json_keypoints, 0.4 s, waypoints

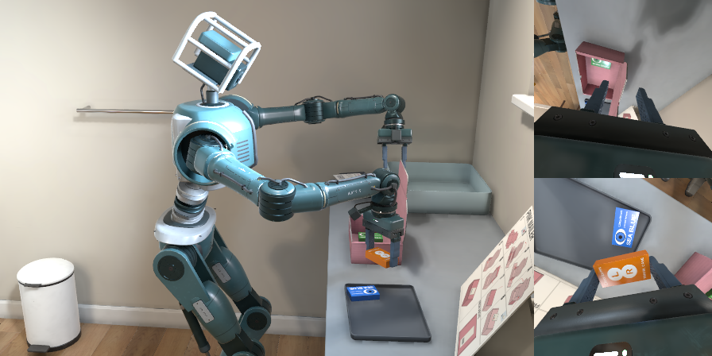R 537 -300 918, 2 0 -100, -60 80 -1, 83. L 609 179 1031, 2 -37 -93, 100 5 1, 50. Base. Camera 389 -1756 1599, -10 95 -31, 99 11 0
{"right": {"points": [534.4, -299.3, 1037.7, 567.7, -340.8, 918.4, 505.8, -258.7, 917.0]}, "left": {"points": [606.6, 223.3, 1142.4, 644.3, 180.3, 1031.3, 574.6, 177.0, 1030.8]}, "base": [0.0, 0.0, 0.000]}

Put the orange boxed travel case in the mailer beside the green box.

{"right": {"points": [506.7, -230.3, 1041.6, 558.2, -248.9, 923.5, 463.8, -212.5, 920.0]}, "left": {"points": [606.6, 223.4, 1142.3, 644.3, 180.4, 1031.2, 574.7, 177.1, 1030.7]}, "base": [0.1, 0.0, 0.000]}
